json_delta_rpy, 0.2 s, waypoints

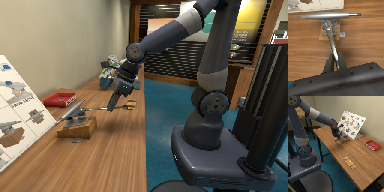R 442 25 100, 41 12 -91, 31 -95 1, 14. Base. Camera 319 515 323, -1 -95 -33, -100 -2 7

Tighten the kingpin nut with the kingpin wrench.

{"arm": {"position": {"x": -6.7, "y": 27.4, "z": -1.2}, "rotation": {"roll": 1.3, "pitch": 0.7, "yaw": -12.0}, "grip": 0.00}, "base": {"forward": 0.1, "left": -0.1, "turn_left": 0.0}}
